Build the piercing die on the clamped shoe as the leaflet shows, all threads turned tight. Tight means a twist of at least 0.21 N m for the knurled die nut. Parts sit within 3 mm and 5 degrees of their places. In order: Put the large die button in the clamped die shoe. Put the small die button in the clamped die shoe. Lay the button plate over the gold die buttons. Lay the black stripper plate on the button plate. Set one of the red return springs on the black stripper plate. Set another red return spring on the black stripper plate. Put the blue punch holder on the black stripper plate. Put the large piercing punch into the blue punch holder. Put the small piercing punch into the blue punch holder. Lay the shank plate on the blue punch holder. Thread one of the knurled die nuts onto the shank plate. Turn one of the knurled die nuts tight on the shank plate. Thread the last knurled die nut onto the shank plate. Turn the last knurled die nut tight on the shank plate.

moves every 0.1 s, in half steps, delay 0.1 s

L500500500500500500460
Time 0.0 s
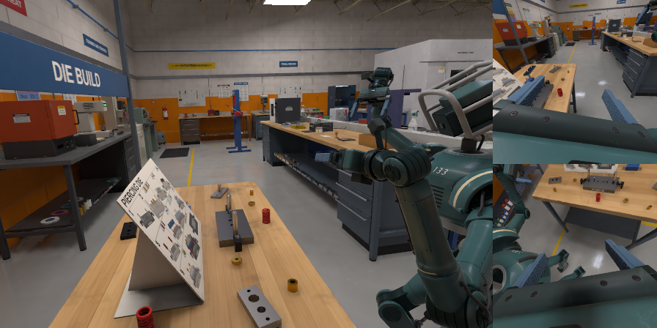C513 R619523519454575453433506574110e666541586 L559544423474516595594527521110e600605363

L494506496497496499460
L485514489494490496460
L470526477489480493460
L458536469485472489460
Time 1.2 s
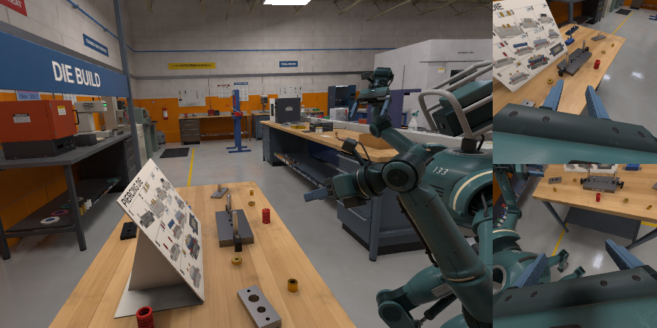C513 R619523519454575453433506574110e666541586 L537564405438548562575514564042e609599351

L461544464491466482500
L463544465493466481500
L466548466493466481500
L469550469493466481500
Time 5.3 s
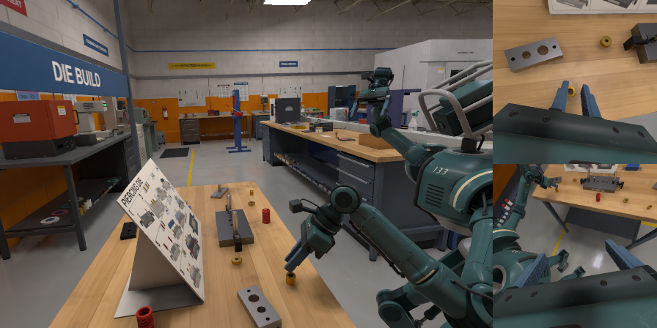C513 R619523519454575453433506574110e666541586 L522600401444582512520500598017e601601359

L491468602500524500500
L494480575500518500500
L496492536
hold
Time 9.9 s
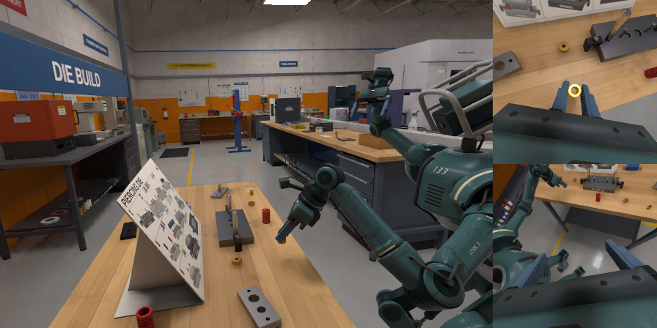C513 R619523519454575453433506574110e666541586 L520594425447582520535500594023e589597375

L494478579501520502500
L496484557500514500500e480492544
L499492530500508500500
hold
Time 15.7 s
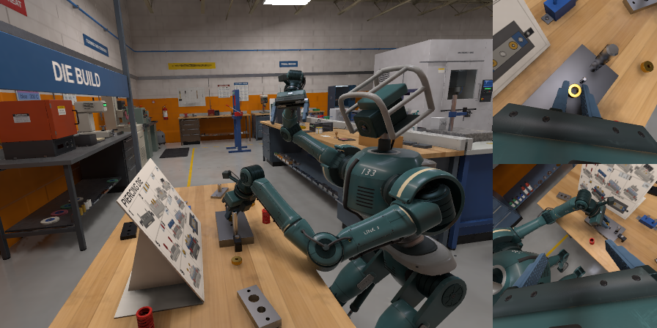C513 R539523503478575438409506540110e554541583 L483604477463581546577499564023e547599405

hold
hold
L500508494
L500504494
hold
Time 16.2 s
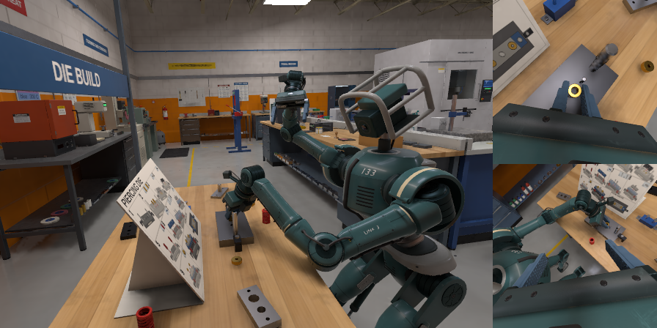C513 R540523503478575438409506540110e554542583 L483604477463581546577499564023e547599405

L497504493
L496504491
hold
L497506493
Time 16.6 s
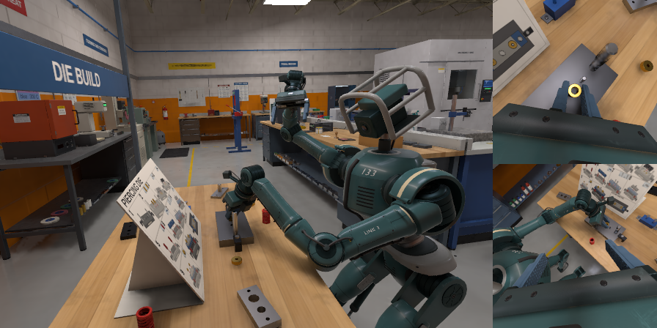C513 R540523503478575438408506540110e554541583 L483604477464581546577498564023e547599405

L498510494
L498512494
L498514494
hold
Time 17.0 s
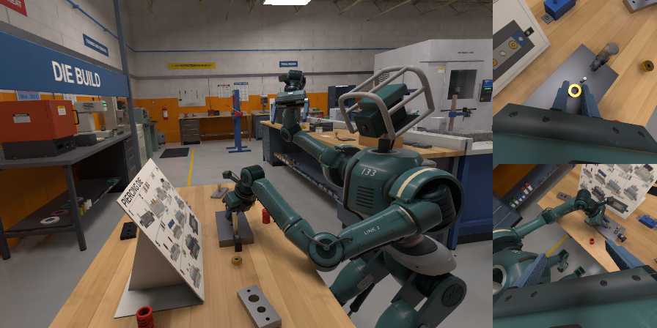C513 R540523503478575438409506540110e554541583 L483604477463581546577499564023e547599405

hold
L498510494
L499508496
L497508499
L496508500
hold
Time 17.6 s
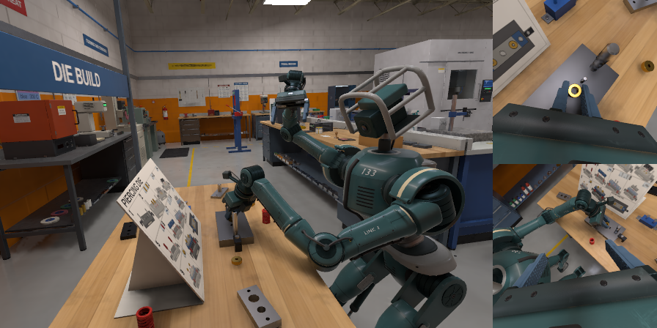C513 R540523503478575438408506540110e554541583 L483604477464581546577499564023e547599406

L496510500
L497510499
L497512499
hold
hold
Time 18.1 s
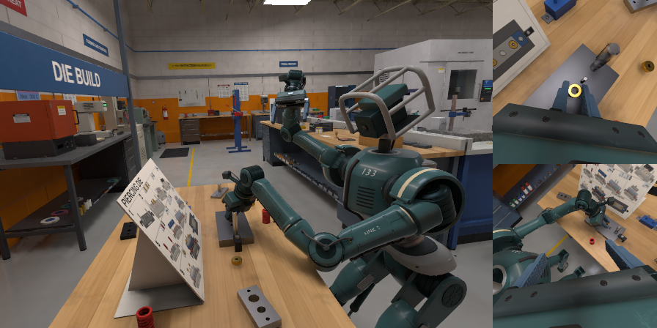C513 R540523503478575438408506540110e554541583 L483604477464581546577499564023e547599405

L498508501497500497500
L498504501493500494500
L496500501491500493500
L498498501492500495500
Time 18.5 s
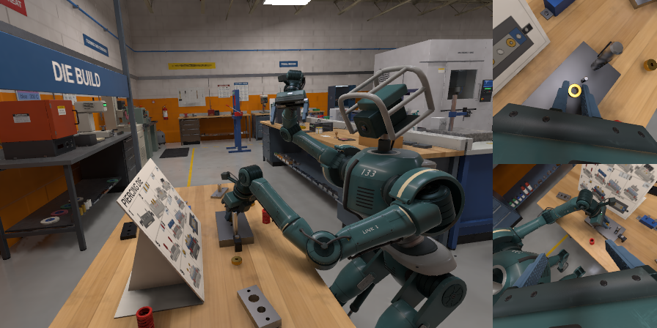C513 R539523502478575438409506540110e554541583 L483605477467585542577498564023e546597407

L498500501494500496500
L498504501
L498506501
hold
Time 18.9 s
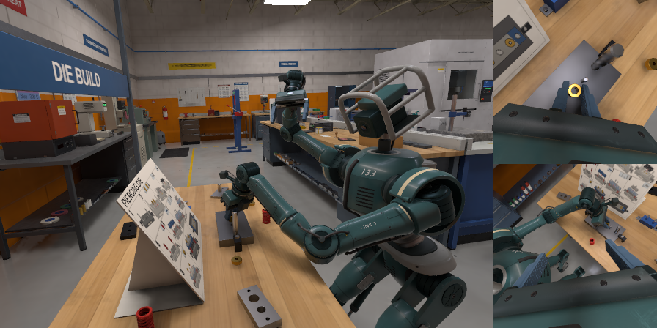C513 R539523502478575438408506540110e554541583 L483605477469586540577498564023e546595408

L498504501
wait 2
L498504501500500500510
L498504501500500500506
L498502501
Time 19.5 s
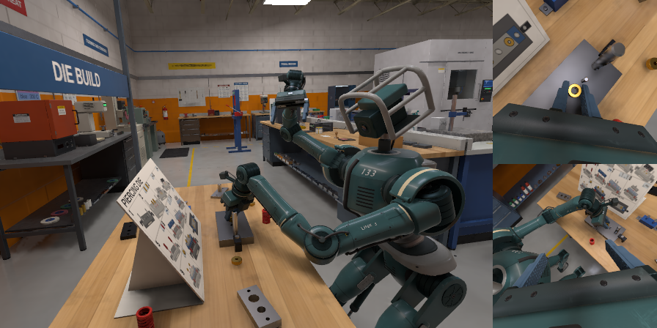C513 R539523502478575438408506540110e554541583 L483606477469586540577498564029e546595408

hold
hold
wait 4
L502502499
hold
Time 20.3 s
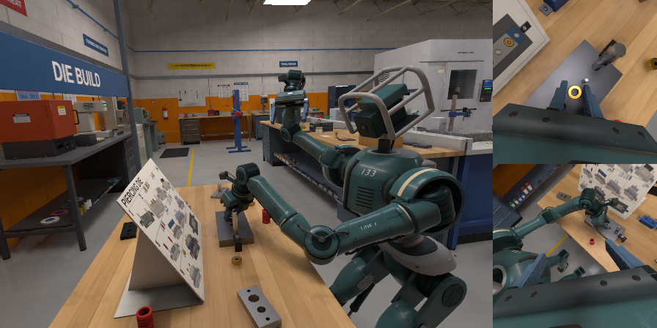C513 R539523502478575438408506540110e554541583 L483606477469586540577498564029e546595408

hold
hold
R489514515502508499460 L500486500
R476530533502516499460 L501466497500498500500
R461548555504526499460 L507438491501492502500
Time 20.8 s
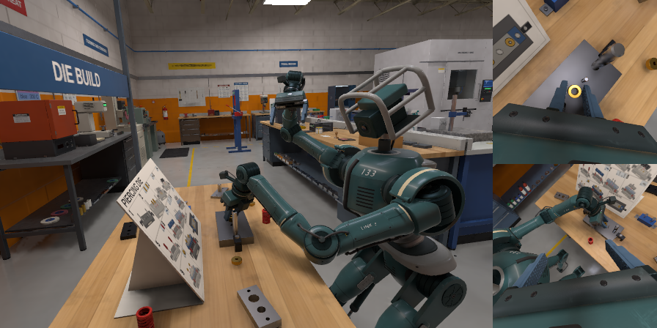C513 R537526505475576440411506545101e555544585 L483603476469586540577498564029e545594408

R450560570506534500460 L519424478503486503500e496478489
R446566578507538497460 L538430454504480505500
R444568579507538497460 L556450434505478507500
R444568579507538497462 L565472422505478507500e521508413
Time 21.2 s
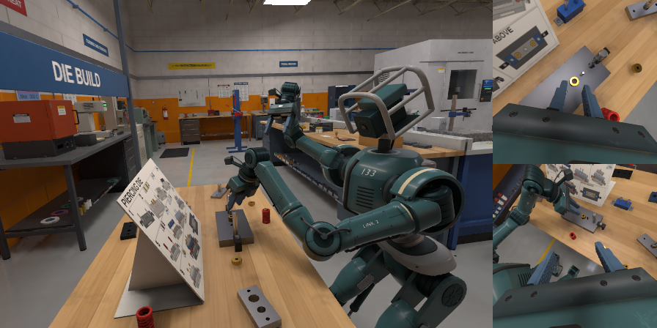C513 R526539521462578451425505566065e562553594 L490589468461584537568499573029e546592402

R447566580507540497500 L568486419506478504500e529492391
R447566580506540498500 L571496417503478503500e539482383
R448568577505538496500 L572498419504478505500e546486395
R450572577505538496500 L572500419504478505500e552486401
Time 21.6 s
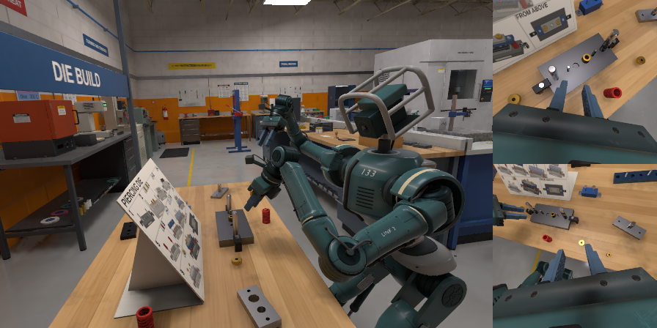C513 R514553537452581466447504584036e571562600 L504586451450580533555500584029e553590379

R454578571507538495500 L571502417503478503500e558492410
R460584564507538495500 L571502416503478503500e563496418
R465590556505538496500 L568502421502478506500e570486420
R473598547503538497500 L556502434501482504500e566482432
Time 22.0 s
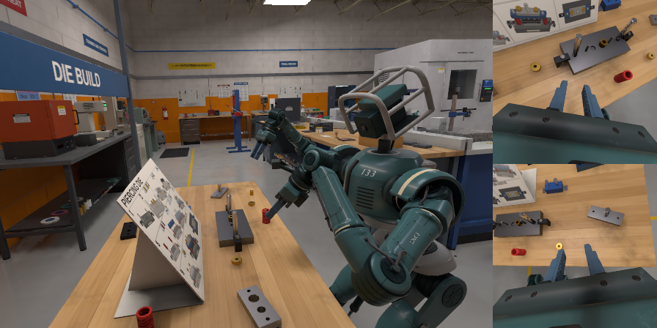C513 R505570551448584483472502596036e578568603 L519586434442577526541500591029e567588361

R478604538502538495500 L542500452501486502500
R485608529504538494500 L522500474
R493606520504536494500 L507502491
R497588510502530495500
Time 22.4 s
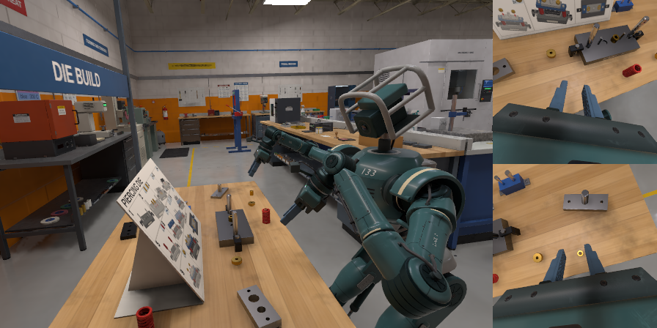C513 R501593557449586499499500600036e583571605 L525586427440576522535500594029e574587355

R501562504501522497500
R503532501500512500500
R501512502
R500502500
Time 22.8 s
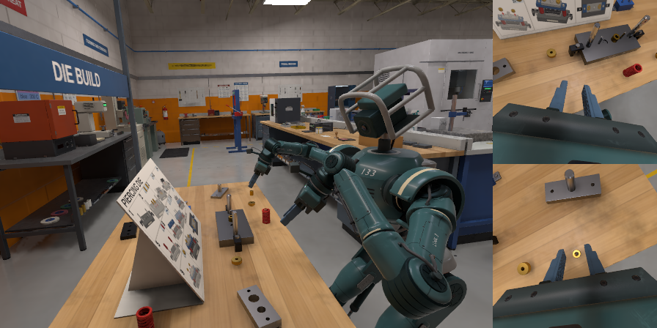C513 R501601558450586505509500600036e583572605 L525586427440577522535500594029e573587355

hold
hold
hold
R500510500
R497522499499500498500
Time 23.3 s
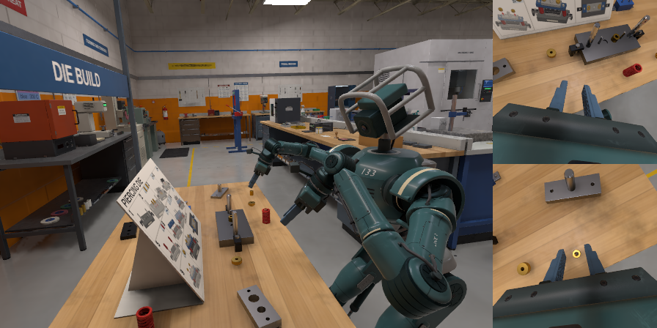C513 R501602558450586505509500600036e583572605 L525586427440577522535500594029e573587355

R497532499
R498534501
R500528500
R502520499
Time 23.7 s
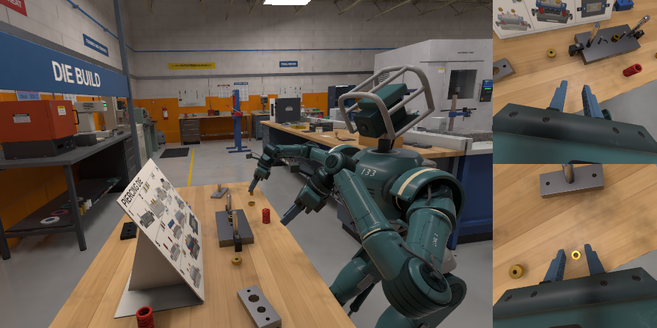C513 R501609558451587504509500600036e584572605 L525586428440577522535500594029e573587355

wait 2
R500500500
hold
R500500500500500500464
hold
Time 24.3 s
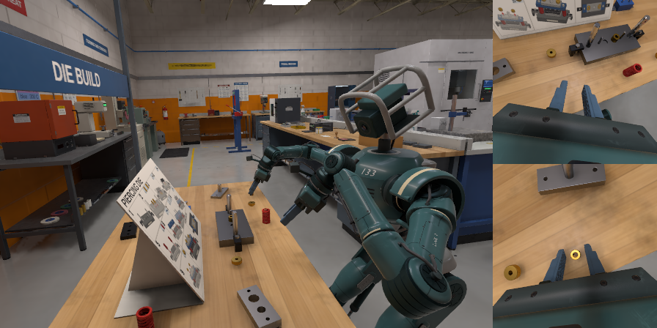C513 R501610558451587504509500600035e584572605 L525586427440577522535500594029e573587355

hold
hold
hold
hold
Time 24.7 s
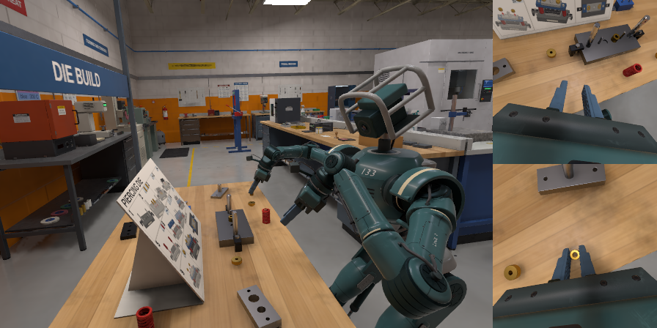C513 R501610558451587504509500600017e584572605 L525586427440577522535500594029e573587355

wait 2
R499484498500498500500
R501468491500494500500
R509458462500482500500
R521460430500470500500
R527466408500464500500
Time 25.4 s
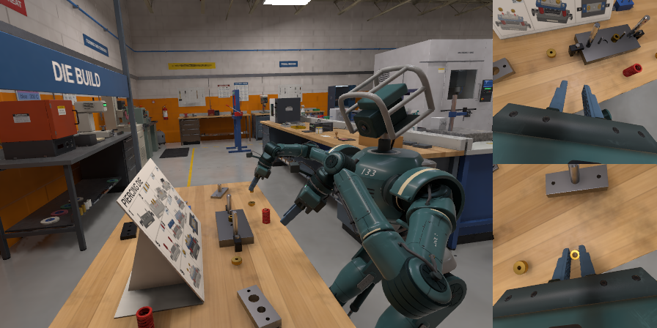C513 R503603552450587500500500600017e581571604 L525586428440577522535500594029e573587355

R528478400500462500500
R524486395500462500500
R520490394500462500500e440484476
R510490391498462501500e433478470
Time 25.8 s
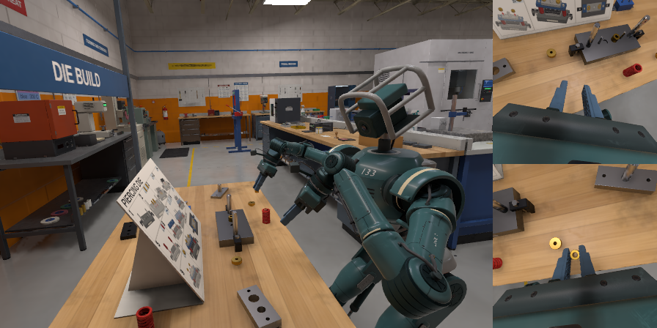C513 R508599531452587487474499596017e570569601 L525586427440577522535500594029e573587355

R500490391497460499500
R488490394497460499500
R478492397500462500500
R467492397498462501500
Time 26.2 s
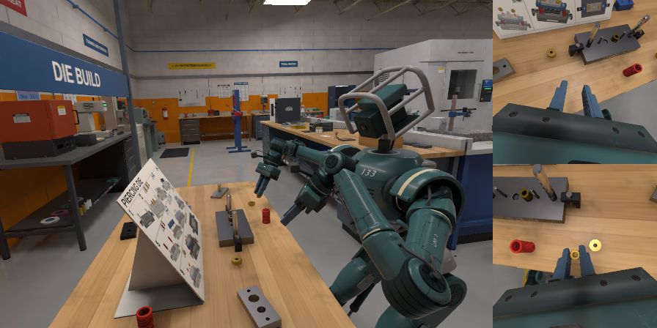C513 R508597509458587474448500585017e554565591 L525586428440577522535500594029e573587355

R459492402498462501500
R454492406498462501500
R449492410498462501500e439494429
R446494409498462501500e445492429
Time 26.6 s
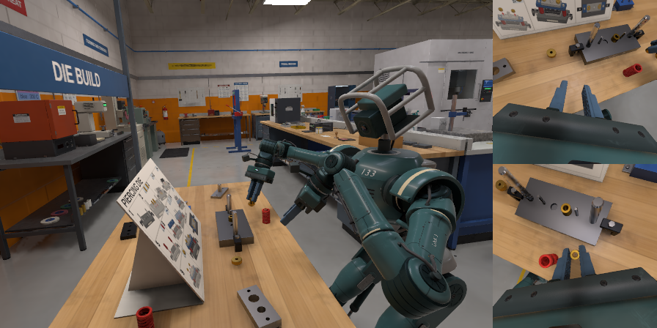C513 R499595489467587463426500568017e539564577 L525586428440577522535500594029e573587355

R445498412498462501500
R446504414498462501500
R451510420498466501500
R464518443499474503500
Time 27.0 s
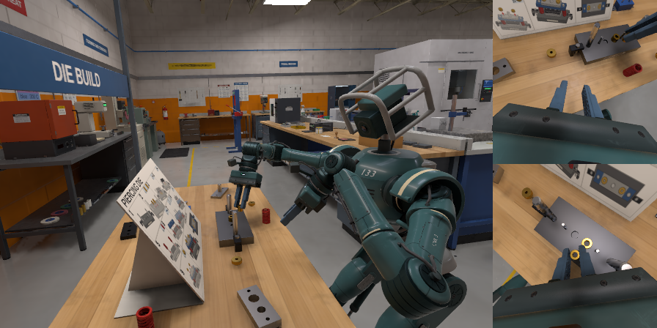C513 R488595470478587455411501545017e529565560 L525586428440577522535500594029e573587355

R480522469501482502500
R493516492
R497506499500496500500
hold
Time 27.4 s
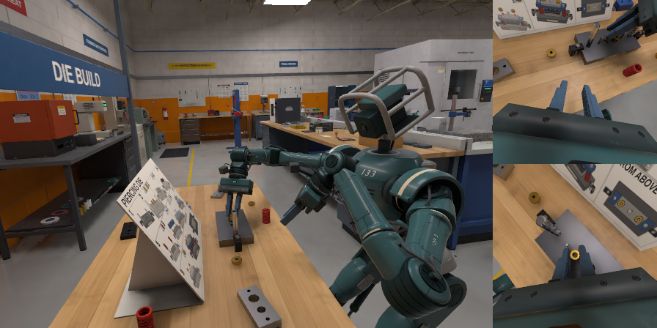C513 R485598464483587453406500535017e527566556 L525586428440577522535500594029e573587355

hold
hold
hold
R501506502
R501514504502500499500
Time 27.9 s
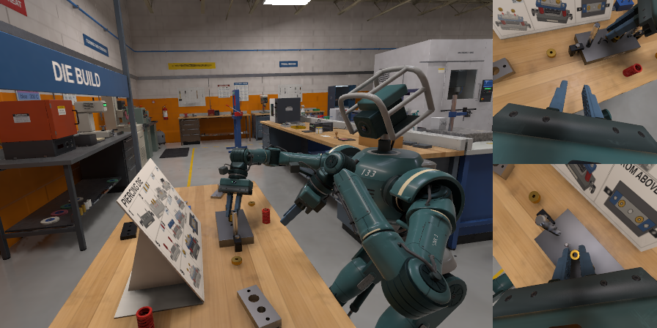C513 R485598464483587453406500534017e527567556 L525586427440577522535500594029e573587355

R501522504
R501526502
R500524500
R502520499
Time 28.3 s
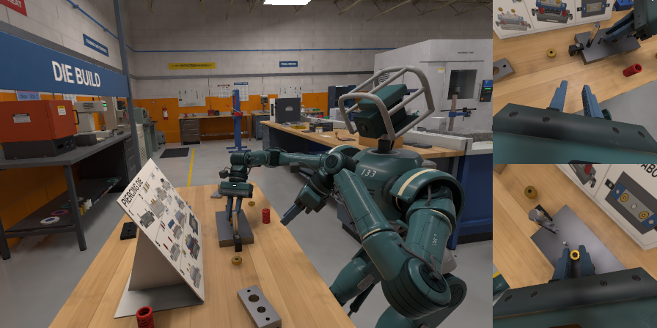C513 R485603465483587454406500534017e528569557 L525586427440577522535500594029e573587355

R500510500
hold
R500502500
hold
R500502500500500500523
